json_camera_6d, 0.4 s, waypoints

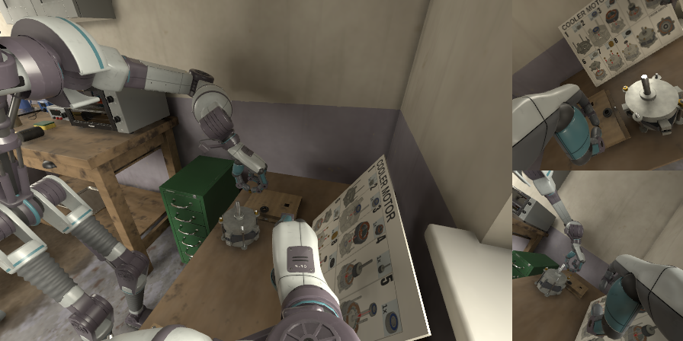R 62 164 439, 10 42 90, 7 -91 41, 19, tips 24 31 133, 25 86 135, 8 54 93. L -17 70 796, 1 86 51, -96 -13 24, 0, tips 24 -44 133, 27 -69 136, 9 -56 79. Base. Camera 535, -4 -86 -51
{"right": {"position": [0.062, 0.164, 0.439], "rotation": [-0.992, -0.022, 0.126, 0.073, -0.907, 0.415], "gripper": 0.019, "thumb": [0.024, 0.031, 0.133], "index": [0.025, 0.086, 0.135], "middle": [0.008, 0.054, 0.093]}, "left": {"position": [-0.017, 0.070, 0.796], "rotation": [-0.278, 0.491, -0.826, -0.961, -0.135, 0.243], "gripper": 0.000, "thumb": [0.024, -0.044, 0.133], "index": [0.027, -0.069, 0.136], "middle": [0.009, -0.056, 0.079]}, "base": [0.000, 0.000, 0.000]}

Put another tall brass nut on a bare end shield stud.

{"right": {"position": [0.062, 0.164, 0.438], "rotation": [-0.992, -0.022, 0.126, 0.073, -0.907, 0.415], "gripper": 0.019, "thumb": [0.024, 0.030, 0.133], "index": [0.025, 0.086, 0.135], "middle": [0.008, 0.055, 0.093]}, "left": {"position": [-0.033, 0.071, 0.767], "rotation": [0.162, 0.496, -0.853, -0.987, 0.093, -0.134], "gripper": 0.001, "thumb": [0.025, -0.051, 0.131], "index": [0.028, -0.063, 0.133], "middle": [0.009, -0.055, 0.080]}, "base": [0.000, 0.000, 0.000]}
